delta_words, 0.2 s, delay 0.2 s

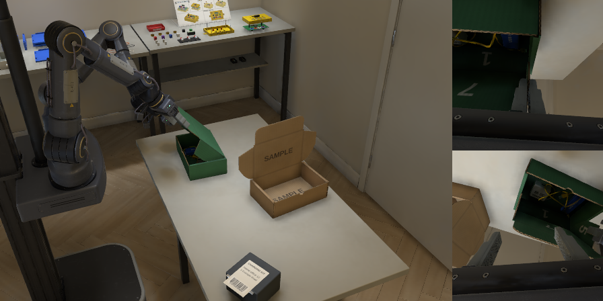R -190 837 1470, 55 82 17, -62 26 74, 82. L -190 956 1670, 73 65 23, -28 -2 96, 2. Base. Camera 1085, -1 55 84, 100 2 0

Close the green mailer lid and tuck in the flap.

R left 1 up 40 away 45 tipnear 15 ccw 21 tipleft 9 L right 0 tipaway 0 close 2 B500500500
